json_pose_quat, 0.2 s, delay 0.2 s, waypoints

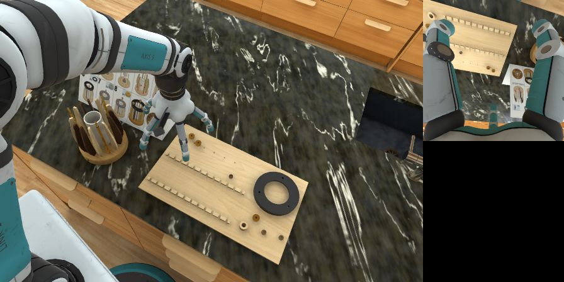R 511 136 314, 0 2 -100, 46 89 1, 158, tips 0 -100 140, 95 -31 141, 58 81 140, -58 80 141, -95 -31 141. Base. Camera 205 -214 954, 45 32 -83, 66 -75 7
{"arm": {"position": [0.511, 0.136, 0.314], "rotation": [0.001, -0.236, -0.972, -0.008], "gripper": 0.158, "thumb": [0.000, -0.100, 0.140], "index": [0.095, -0.031, 0.141], "middle": [0.058, 0.081, 0.140], "ring": [-0.058, 0.080, 0.141], "little": [-0.095, -0.031, 0.141]}, "base": [0.000, 0.000, 0.000]}

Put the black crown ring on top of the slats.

{"arm": {"position": [0.576, 0.033, 0.314], "rotation": [-0.002, -0.340, -0.940, -0.004], "middle": [0.059, 0.081, 0.141], "ring": [-0.059, 0.080, 0.141]}}
